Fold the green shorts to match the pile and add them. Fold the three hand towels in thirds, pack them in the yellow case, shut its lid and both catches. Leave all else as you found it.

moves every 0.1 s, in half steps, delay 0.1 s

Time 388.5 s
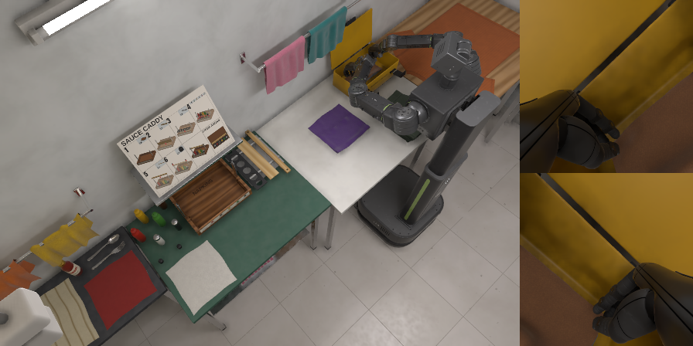C561 R622936671500600500435500576018t512523605i519552608m502555606r489553603l475557593e709876631 L589936642500600500565500424019t512476605i520444608m503444607r489445603l475444593e584875553

R494510504i499514498m501511499l501510499 L495510502499500497500t500513499i499488498m501490498
R495510502499500497500t501496500i499508497l501505499 L495510502i499496498l501494499
R495510502i499504498 L495510502i499498499l501496499
R497510503t501501500i500501499 L494510504498500499500t501500500m500499500
R494510504498500499500 L494510504t501499501i499501500
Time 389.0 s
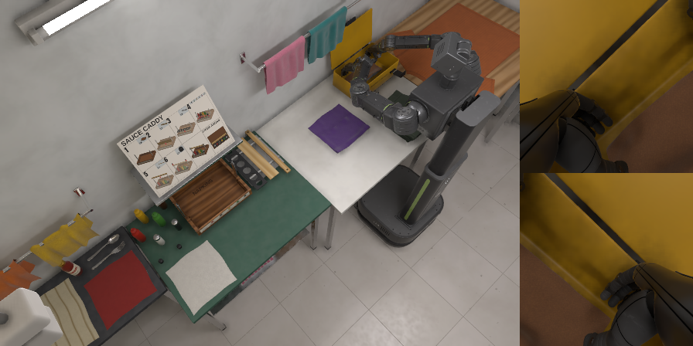C561 R621939672501600499435502576042t512512605i518567605m503566605r489567602l477568592e706877631 L588939644501600499565498424042t512489604i519433606m503434605r490433602l477432592e587876554

R494510504 L494510504498500499500
R494510504 L495510502
R495510502 L495510502
R497512501501500498500 L497512501
R497514501 L498514499
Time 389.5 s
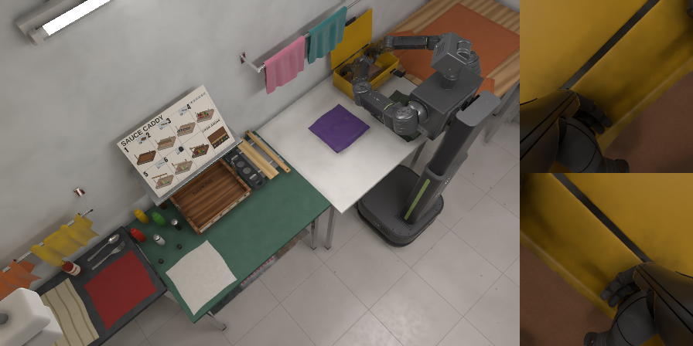C561 R620941673502600498435503576041t513513604i518566605m503566605r489567602l477568592e704878630 L587941645502600498565497424041t513488605i518434606m503434605r490433602l477432592e590876555

R498516499 L498516499500500500500
R498518499500500500500 L498518499
R498518499 L496518499
R497518501 L498518499
R498518499 L496516499m500498500
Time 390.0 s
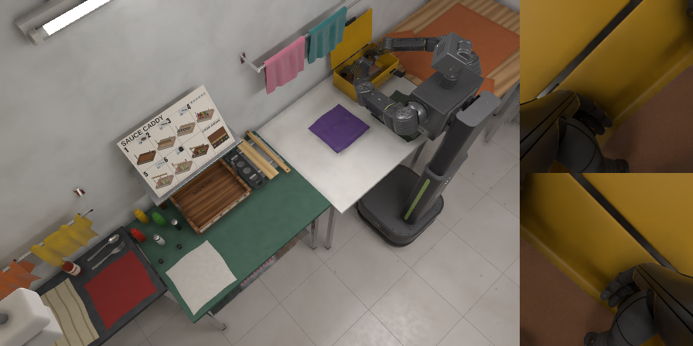C561 R620945674502600498435503576041t513513604i518566605m503565605r489567602l477568592e702880630 L587945645502600498565497424040t513488605i518434606m503435605r490433602l477432592e594878556

R498516499m500501500 L496516499
R498516499 L496516499m500497500
R498514499m500502500 L499514497m500496500
R498514499 L497514497m500495500
R498512499 L497512497
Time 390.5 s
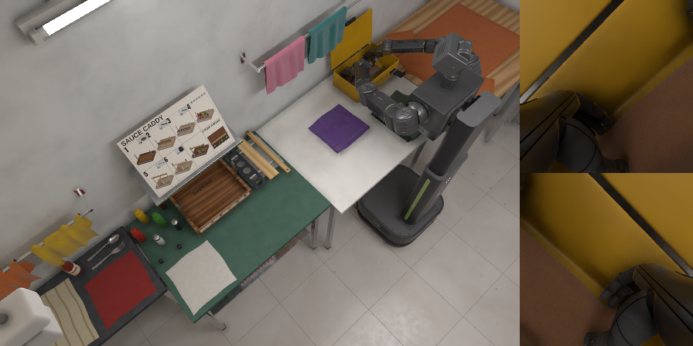C561 R620948674502600498435503576041t513513604i518566605m503565605r489567602l477568592e701881629 L587948646501600498565498424040t513488605i518434606m503435605r490433602l477432592e597879557

R498508499m500503500 L497510497m500495500
hold
R498502499 Lm500495500
L496500499m500495500
Rm500503500
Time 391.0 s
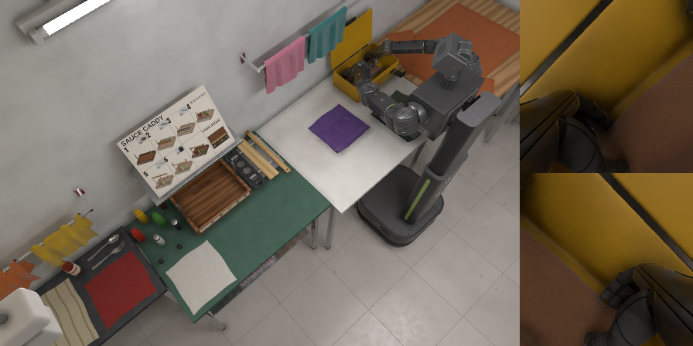C561 R620950674502600498435503576041t513513604i518566605m503566605r489567602l477568592e700882629 L587950645501600498565498424041t513488605i518434606m503434605r490433602l477432592e598879557

L496498499499500497500
hold
hold
R499502497 L497502497
R499504497 L497504497
Lm500497500
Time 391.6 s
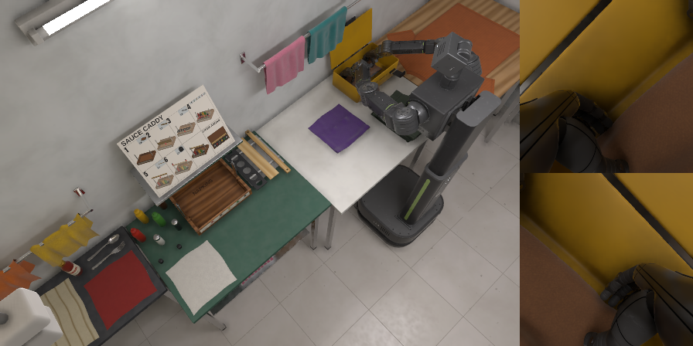C561 R620950674502600498435503576042t513513604i518566605m503567605r489567602l477568592e700882629 L587950646502600498565497424041t512488605i518434606m503433605r490433602l477432592e599880557

R498504499
Lm500498500
Rm500501500
hold
Rm500501500
Rt500505500i500495500m500495500r500495500l500494500 Lt500495500i500506500m500504500r500505500l500505500
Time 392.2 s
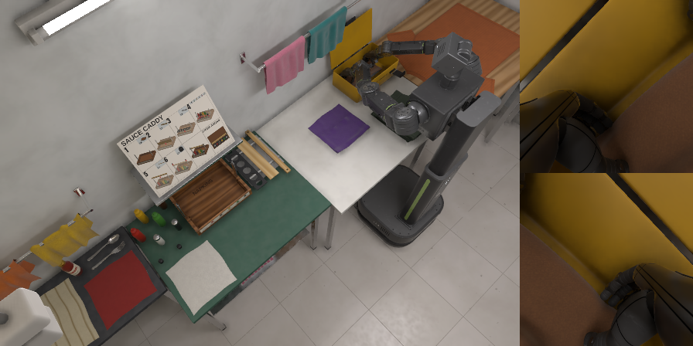C561 R620951674502600498435503576041t513513604i518566605m503567605r489567602l477568592e700882628 L587950646502600498565498424041t512488605i518434606m504433605r490433602l477432592e599880557

Lm500505500
Ri500495500m500495500r500494500l500495500 L500500496t500495500i500506500m500505500r500505500l500505500
Rt500504500i500495500m500495500r500494500l500495500 Lt500495500i500507500m500505500r500505500l500505500
Ri500495500m500495500r500494500l500495500 Lt500495500i500507500m500505500r500505500l500505500
Rt500504500i500495500m500495500r500494500l500495500 Lt500495500i500507500m500505500r500505500l500505500
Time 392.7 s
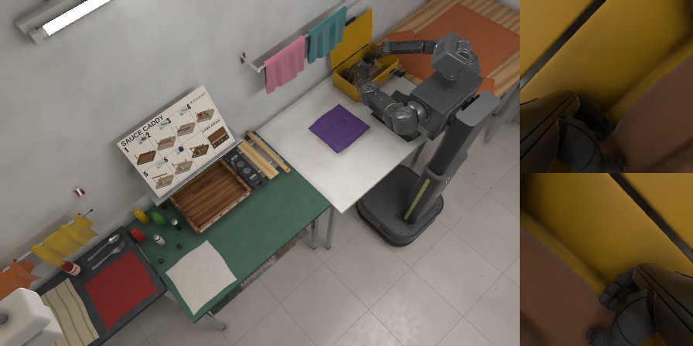C561 R620951674502600498435503576027t513519604i518558605m503559605r489558603l477559592e700882628 L586951646502600498565497424025t513481605i518444606m504441605r490441602l477440592e599880557

Rt500504500i500495500m500495500r500494500l500495500 Lt500495500i500507500m500505500r500505500l500505500
Rt500504500i500495500m500495500r500494500l500495500 Lt500495500i500507500m500505500r500505500l500505500
Rt500504500i500495500m500495500r500494500l500495500 Lt500495500i500507500m500505500r500505500l500505500
Rt500504500i500495500m500495500r500494500l500495500 Lt500494500i500508500m500505500r500505500l500506500
Rt500504500i500495500m500495500r500494499l500495500 Lt500494500i500508499m500505500r500505500l500506500
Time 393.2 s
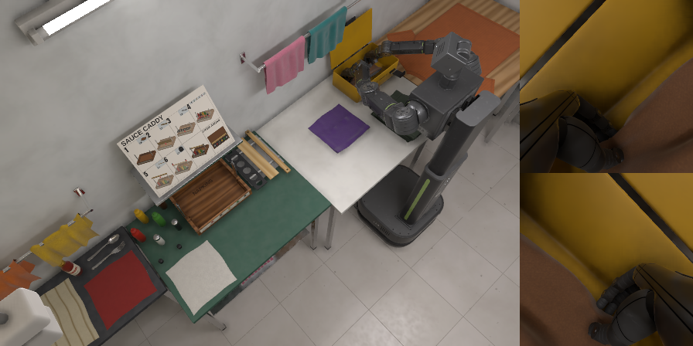C561 R620951674502600497435503576014t513524604i518551605m504551605r489549603l477552592e700882628 L586951646502600498565497424010t513474605i518453607m504449605r490449602l476448592e599880557

Rt500505500i500495500m500495500r500494499l500495500 Lt500493500i500509498m500505500r500505500l500506500
Rt500505500i500495500m500495500r500494500l500495500 Lt500491499m500506500r500505500l501506500
Rt500505500i500495500m500495500r500495500l500495500 Lt501496499i499504499m500506500r500505500l501506500
Rt500505500i500494500m500494500r500495500l500495500 Lm500506500r500505500l500506500
Rt499506500i500494499m500494500l501495500 Lm500506499r500505500l500505500
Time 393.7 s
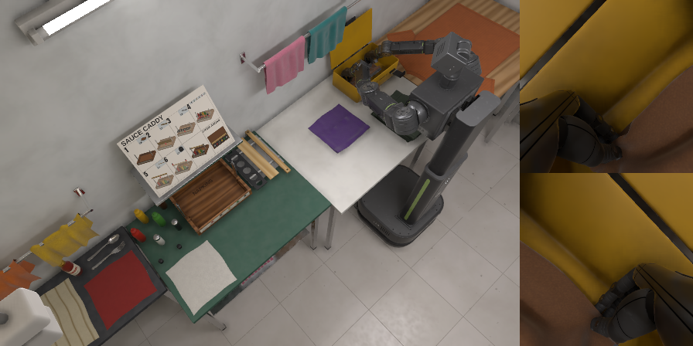C561 R620951674502600497435503576003t513529605i518544606m503545606r489540602l476544592e700882628 L586951646502600498565497424002t512472606i518459605m504456606r490456602l477457592e599880557

Rt499507499i499494498m500493499l501496500 Lt501493498i500503499m500502499r500506500
Rt500506498m500497498 Lt501487496i499506498m500502498
Rt501512496i499493497m500496497 Lt502481494i499508497m500503498
Rt502517494i499490496m501495497 Lt502480493i499509496m500504497
Rt502520493i498489496m501494498
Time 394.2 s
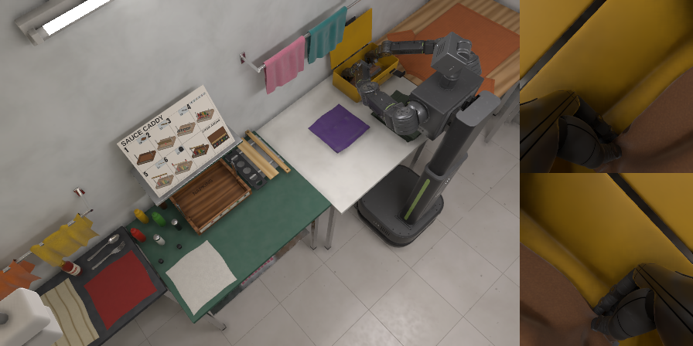C561 R620951674502600497435503576000t513530605i519542605m503542606r489539602l477540592e700882628 L587951646502600498565497424000t512470605i518459605m503458605r489461603l477461592e599880557

hold
Rm500494497 Lm501504498
hold
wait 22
R501490496e500492504 L500488494
R502480494502500501500e506488507 L503480493501500503500
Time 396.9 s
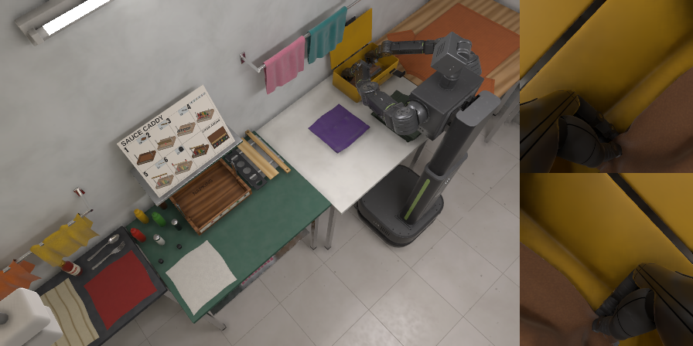C561 R620951674502600497435503576000t511530605i514541605m503541606r489539602l477540592e700882628 L587951646502600498565497424000t513470605i519458605m504457605r490462603l477461592e599880557

R502472494504500501500 L501472492503500503500
R503468493503500503500 L503470493
R503470493503500503500 L501468492504500501500
R505468493503500503500 L504468491504500501500
R506460491503500503500 L504460489504500501500
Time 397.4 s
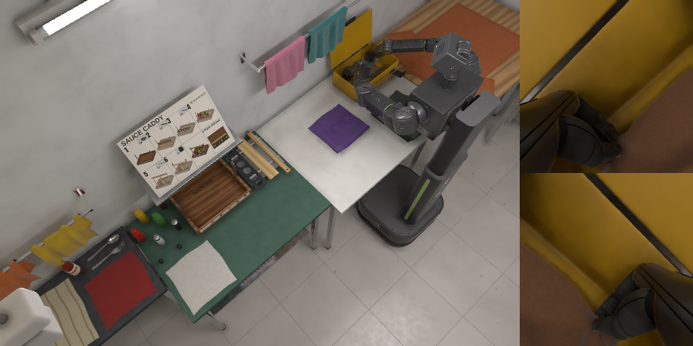C561 R620946673501600499435501576000t511530605i514541605m503541606r489539602l477540592e703880630 L587946645501600499565499424000t513470605i519458605m504457605r490462603l477461592e593879555

R506450490505500504500 L507450488505500504500e463480490
R507442488505500504500 L508442486505500504500e461474491
R510438487505500504500 L508440484505500504500
R510438487505500504500 L508440484503500503500
R510438487 L510438485503500503500
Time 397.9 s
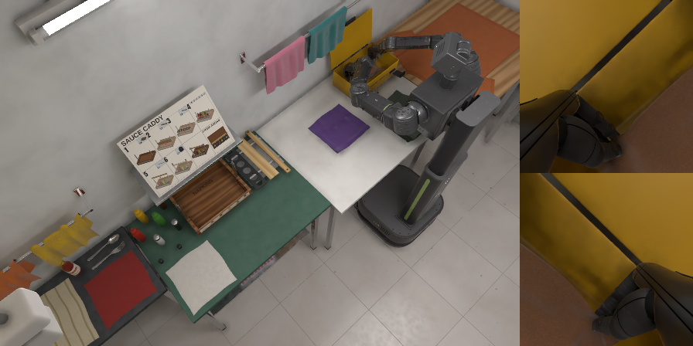C561 R622935672498600503435497576000t511530605i514541605m503541606r489539602l477540592e710876631 L588935643498600503565504424000t513470605i519458605m504457605r490462603l477461592e583874552

R510438487503500503500 L508438486503500503500
R510442487503500503500 L508442486506500502500
R506458490504500501500 L504458489504500501500
hold
hold
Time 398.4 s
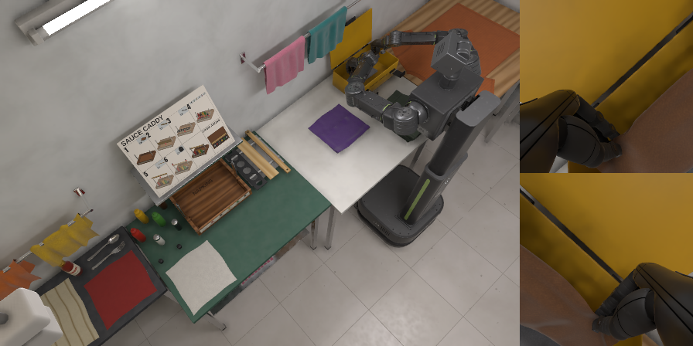C561 R623924670496600505435493576000t511530605i514541605m503541606r489539602l477540592e714873632 L590924641495600506565507424000t513470605i519458605m504457605r490462603l477461592e579870551

hold
hold
R501498496
hold
hold
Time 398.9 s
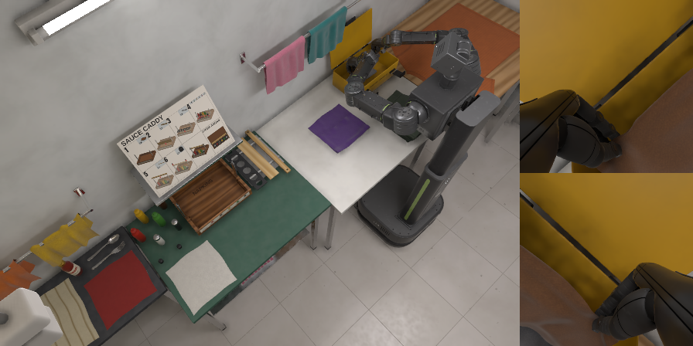C561 R623924670496600505435493576000t511530605i514541605m503541606r489539602l477540592e714872632 L590924641495600505565507424000t513470605i519458605m504457605r490462603l477461592e579870551

hold
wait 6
R505476493502500501500 L504476491502500501500
R509454488503500503500 L510454487503500503500
R511436483505500504500e522472504 L511436483505500504500e482468497
R514432482505500504500 L514432482505500504500e479452498
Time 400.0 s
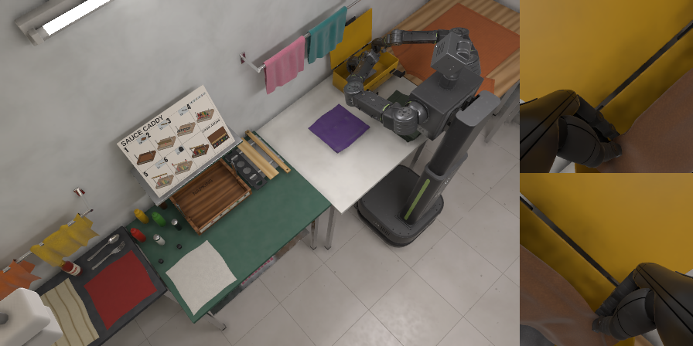C561 R624920669495600506435492576000t511530605i514541605m503541606r489539602l477540592e716870632 L591920640495600506565508424000t513470605i519458605m504457605r490462603l477461592e577868550

R514432482505500504500 L512432481505500504500e481442503
R513432484505500504500 L512432481e482438502
R511432483 L511430483503500503500e485436500
R514430482503500503500 L512430481503500503500e488432502
R516428476505500504500 L515428478505500504500e489418500
